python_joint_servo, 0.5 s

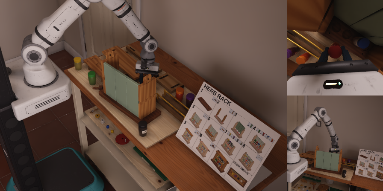R joints 29 41 106 -15 38 120, 484 -279 134, -14 -10 -98, -68 73 2, 41. Torso joints 598. Base. Camera -419 -1443 1310, 46 61 -65, 80 -61 0
arm.servo_j([0.512, 0.715, 1.854, -0.263, 0.664, 2.093])
arm.gripper.move(0.041)
torso.move(0.598)
base.move(0.000, 0.000, 0.000)

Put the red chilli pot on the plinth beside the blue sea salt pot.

arm.servo_j([0.573, 0.690, 2.013, -0.240, 0.616, 2.633])
arm.gripper.move(0.031)
